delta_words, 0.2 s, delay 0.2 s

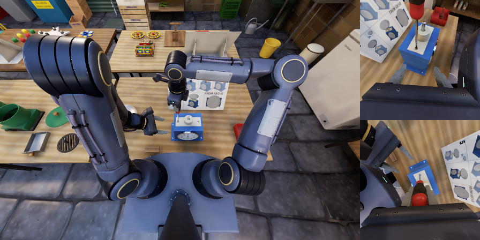R -11 477 328, 0 100 0, 32 0 95, 29. L -91 603 284, 66 72 21, 30 0 -95, 72. Base. Head 0 62. Camera 788, 0 88 47, 100 0 0

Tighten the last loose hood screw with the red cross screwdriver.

R down 7 cw 10 close 29 L right 0 B500500500 E500500
